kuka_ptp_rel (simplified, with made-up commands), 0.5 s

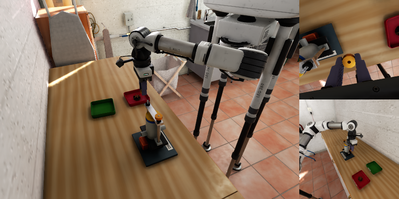R joints -34 111 79 104 67 95 -44, 671 -176 1126, 0 0 -100, -48 -88 0, 24. Torso joints 688. Base. Camera 1114 306 1561, -57 -57 -60, -70 72 -2

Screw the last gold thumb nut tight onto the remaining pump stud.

PTP_REL {A1 -4.83, A2 3.31, A3 -1.53, A4 -7.07, A5 -2.56, A6 3.76, A7 -10.01}
GRIP(0.0)
SET_torso({t1 -1.6})
